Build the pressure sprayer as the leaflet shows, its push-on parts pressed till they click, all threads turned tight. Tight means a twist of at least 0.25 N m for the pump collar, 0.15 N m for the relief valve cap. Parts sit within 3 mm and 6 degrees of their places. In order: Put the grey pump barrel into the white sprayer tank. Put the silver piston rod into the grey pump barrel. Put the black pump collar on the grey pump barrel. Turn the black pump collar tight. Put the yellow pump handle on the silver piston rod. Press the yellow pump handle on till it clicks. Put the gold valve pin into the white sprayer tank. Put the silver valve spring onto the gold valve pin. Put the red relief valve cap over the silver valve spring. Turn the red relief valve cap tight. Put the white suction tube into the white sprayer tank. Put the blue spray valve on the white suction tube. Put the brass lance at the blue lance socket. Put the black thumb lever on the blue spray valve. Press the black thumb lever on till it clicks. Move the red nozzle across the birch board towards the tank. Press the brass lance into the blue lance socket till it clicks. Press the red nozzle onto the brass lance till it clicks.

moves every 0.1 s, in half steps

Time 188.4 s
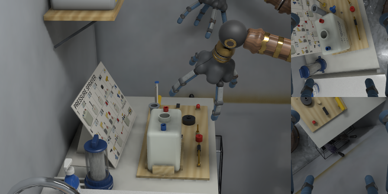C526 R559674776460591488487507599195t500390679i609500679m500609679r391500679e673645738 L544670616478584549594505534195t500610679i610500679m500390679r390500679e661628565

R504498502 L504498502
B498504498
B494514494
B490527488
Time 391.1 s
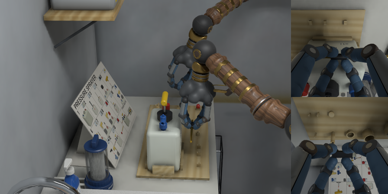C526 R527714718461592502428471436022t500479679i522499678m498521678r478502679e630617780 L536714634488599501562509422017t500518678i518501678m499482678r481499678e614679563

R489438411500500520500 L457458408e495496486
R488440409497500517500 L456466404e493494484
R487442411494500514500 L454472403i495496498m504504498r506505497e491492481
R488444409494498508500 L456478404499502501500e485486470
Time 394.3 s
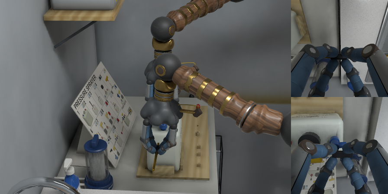C526 R510694628498599490421493439022t500479678i522500678m499521678r479501679e585610708 L504704580488599501561508422017t500518678i518501678m499482678r481499678e600658527

R504500502500504500500
R503506500504510499500
R503510500506510497500
R504510499
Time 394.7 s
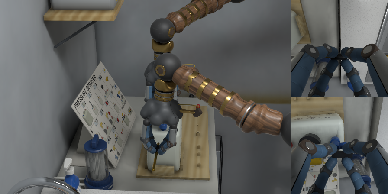C526 R510695628499600492418495443022t500479678i522500678m499521678r479501679e585610706 L504704580488599501561508422017t500518678i518501678m499482678r481499678e600658527

R504508499500502500500
R504506502
R503504503
R503504503
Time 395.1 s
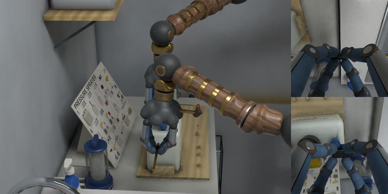C526 R510697628499600493418495443022t500479678i522500678m499521678r479501679e585611705 L504704580488599501561508422017t500518678i518501678m499482678r481499678e600658527

R504502502 Lt499496498i495495498m504504498
hold
hold
hold
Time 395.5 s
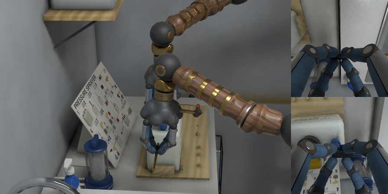C526 R510698628499600493418495443022t500479678i522500678m499521678r479501679e585611705 L504704580488599501561508422017t500518678i518500678m499482678r481499678e600658527

hold
R504500502t500503499i498502499m503497499r504497498
Rt500501500i499500500m500499500r501500500
R503500500t500499500i501500500m500501500r499500500
Rt500498500i502501500m500502500r498499500
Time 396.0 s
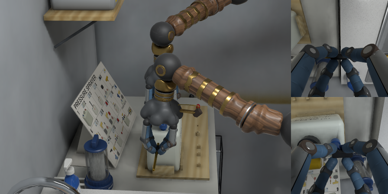C526 R510698628499600492418495443023t500479679i523499678m499522679r478502679e585611705 L504704580488599501561508422017t500518678i518500678m499482678r481499678e600658527

R504496502t500497500i503501500m501503500r498499500 L503498500
R504492502t500497500i503501500m501503500r497499500
R504482504500498500500t500497500i503501500m501503500r497499500
R504474507501494501500i502500500
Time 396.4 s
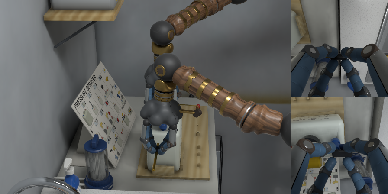C526 R510696628499600492418495443030t500475679i526500678m499525679r475501679e585611706 L504704580488599501561508422017t500518678i518500678m499482678r481499678e600658527

R505480509501492501500t500498500m500502500r498499500
R507492507500494500500i500500501
R504498504500496500500i500500501
Rt500499500
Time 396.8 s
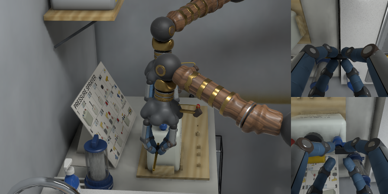C526 R510694629499600493421495439033t500473679i527500679m499526679r473501679e585610707 L504704580488599501561508422017t500518678i518500678m499482678r481499678e600658527

Rm501501500
hold
hold
hold
Rt500505500i495500500m500495500r506499500
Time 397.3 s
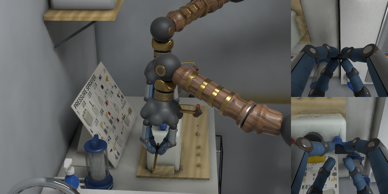C526 R510694629499600493421495439035t500473679i527500679m500527679r473501679e585610707 L504704580488599501561508422017t500518678i518500678m499482678r481499678e600658527

R504496502t500511500i489500500m500489500r511499500
R504498502t500504498i493500497m500494497r507500497e496492493
Rt500516492i476500487m500477487r524500486
R504500502t500503500i497500500m500497500r503500500
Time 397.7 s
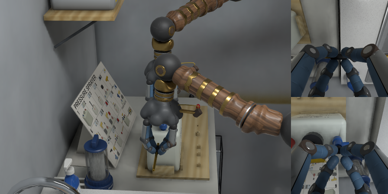C526 R510694629499600493421495439007t500486675i511499673m500512673r489500673e584609708 L504704580488599501561508422017t500518678i518500678m499482678r481499678e600658527

Rt500500503i502500504m500502504
R504500502t500498504i505501505m500505505
R503502500t500505497i492501496m500492496r508500496
R503508500t500519488i473500482m500474483r527500482
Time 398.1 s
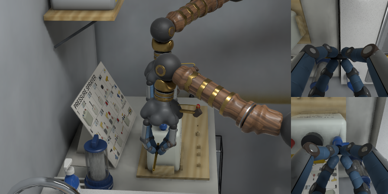C526 R510695629499600493421495439007t500486677i512500676m500513676r488500676e585609707 L504704580488599501561508422017t500518678i518500678m499482678r481499678e600658527

R504512502t500500501i501500501m500500501r499500501
R506512500
R506514500t500495503i505500503m500505503r496500503
R506522500t500503498i496500498m500495498r504500498
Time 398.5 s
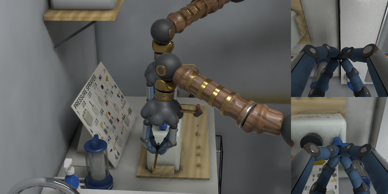C526 R510696629499600493421495439008t500485678i512500677m500513677r489500676e585610707 L505704580488599501561508422017t500518678i518500678m499482678r481499678e600658527

R504526502t500499500i505500502m500504502r495500502
R504526502i505500503m499504503r493500503
R504522502t500498501i507501504m499506504r492501504
R506512503t500498502i508501505r491501505
R506504503t500497502i509501505m499507505r490501506
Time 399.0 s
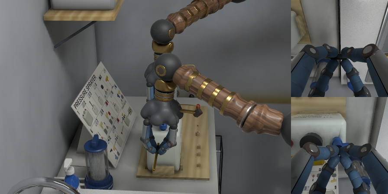C526 R510696629499600493421495439008t500485678i512500677m500513677r488500676e585610706 L504704580488599501561508422017t500518678i518500678m499482678r481499678e600658527

R504496502i509501505m499507505r490501506
R506492500t500500499i509500505m499507504r490500505
R506488500t500501499r498500500
R506486500r504500498
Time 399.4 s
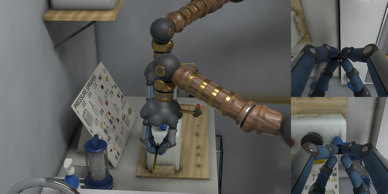C526 R510695629499600493421495439015t500483679i518500681m500518681r479500682e585610707 L504704580488599501561508422017t500518678i518500678m499482678r481499678e600658527

Ri500500499m500499499r505500497
Ri496500497m500497498
Ri495500497m500496498
hold
hold
